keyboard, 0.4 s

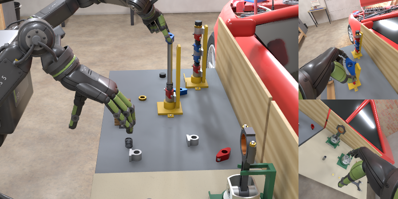R -108 438 747, 0 100 0, 100 0 2, 96, tips 15 -12 123, 21 106 124, 4 106 125, -13 107 122, -28 104 102. L 64 501 1494, 49 87 0, 2 -1 -100, 45, tips 15 -6 125, 15 -87 126, 6 -45 63, -11 -43 56, -22 -42 51. Base. Camera 816, -1 46 89, 100 2 0

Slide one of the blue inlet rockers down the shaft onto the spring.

L> d1 f28 x15
